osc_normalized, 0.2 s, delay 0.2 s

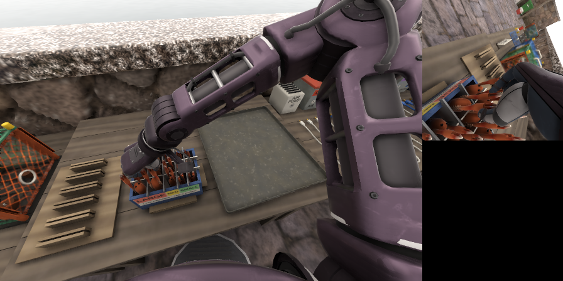R 307 161 181, 25 11 -96, -41 91 0, 17, tips 13 18 104, 12 59 105, 6 37 55, -8 35 48, -18 35 44. Base. Head -1 50. Camera 128 -3 516, 64 -2 -77, -3 -100 0

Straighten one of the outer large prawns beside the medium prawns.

[-0.005, 0.003, -0.012, 0.000, 0.000, 0.000, 0.94, 0.000, 0.000, 0.000, 0.000, 0.000, 0.000, 0.000, 0.000, 0.000, 0.000, 0.000, 0.000, 0.000, 0.000, 0.000, 0.000, 0.000, 0.000, 0.000, 0.000]
